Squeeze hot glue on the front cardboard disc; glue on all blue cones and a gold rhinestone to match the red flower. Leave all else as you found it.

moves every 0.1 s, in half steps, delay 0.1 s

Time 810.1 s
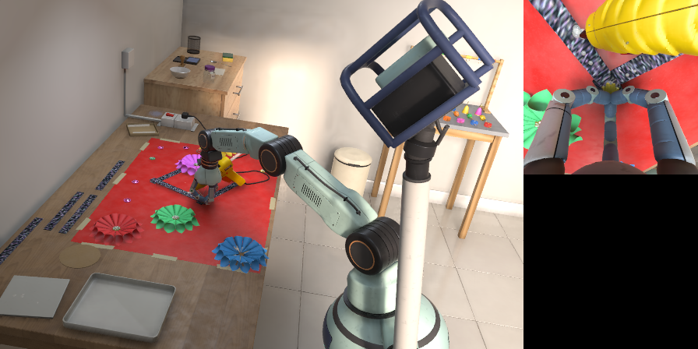C527 R480743652498600503600502492000t500492633i507504633m494503633e534657585

R500500500t500503498i496497497m505497496
Rt500505497i493496495m508495494
Rt500506496i492495494m509495493
hold
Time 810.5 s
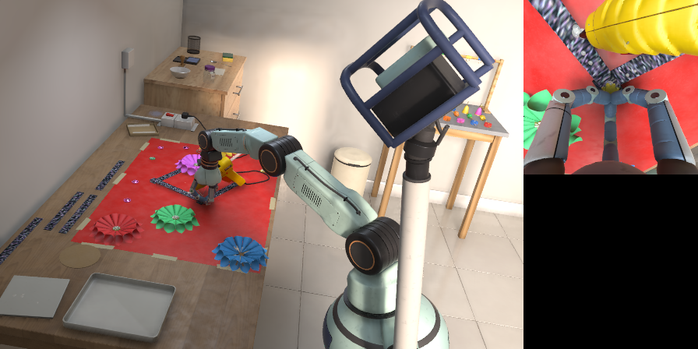C527 R480743652498600503600502492000t500492632i506504633m494503633e534657585

hold
Ri492495494
Rt500506496m509495493
R500502500t500503499i497497498m504498498
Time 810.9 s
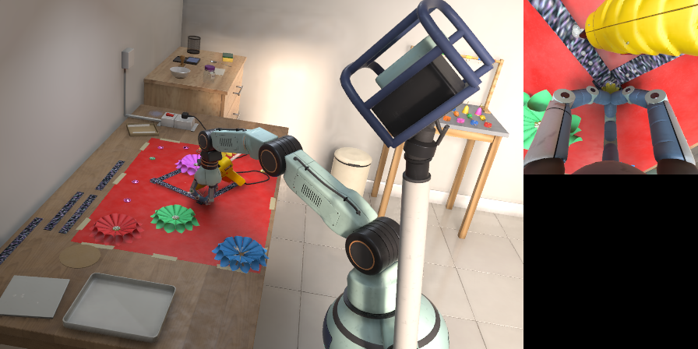C527 R480743652498600503600502492000t500492632i506504632m494503633e534657585

R501504498t500502499
hold
Rt500504497i495496496m506496495
Rt500506496i492495494m509495493
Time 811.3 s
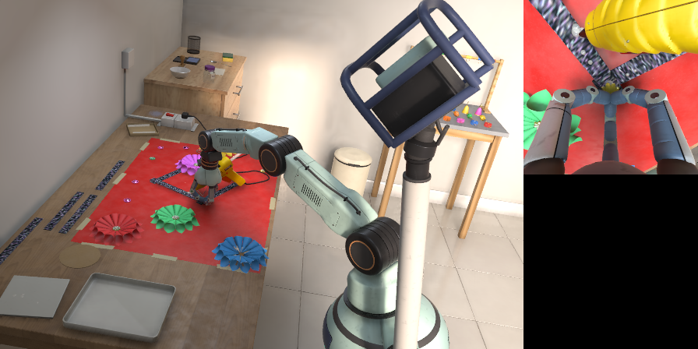C527 R480743652498600503600502492000t500492633i506503633m494503634e534657585

hold
Rt500507496i491495494m510495493
hold
hold
R500496500501502498500
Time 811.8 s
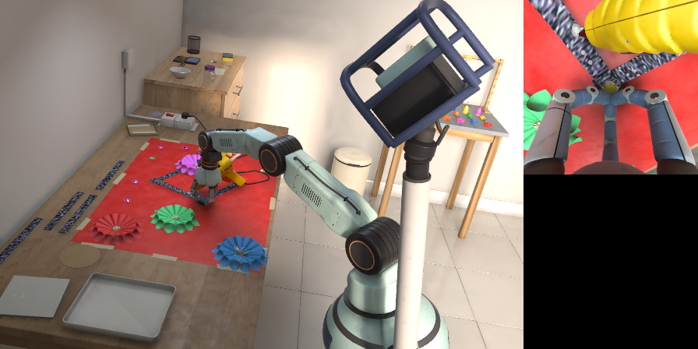C527 R480743652498600503600502492000t500492633i506504633m495503633e534657585

R500492500m509495493
R497492501t500506496
hold
R500500500
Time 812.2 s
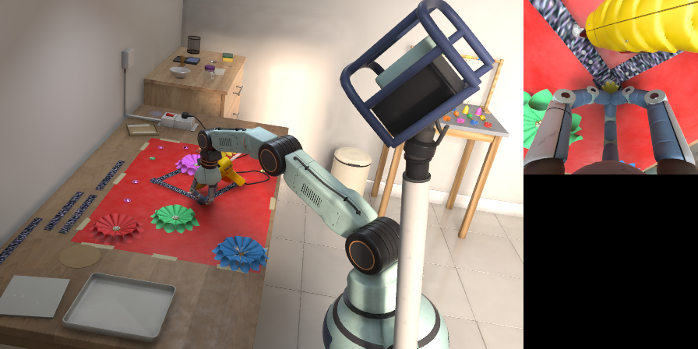C527 R480742652499600504600501491000t500492633i506504633m494503633e534657585

hold
Ri492495494
R499498504500502500500t500502497i496497496m504498495
R496494509502504501500t500492499i506503498m494504498
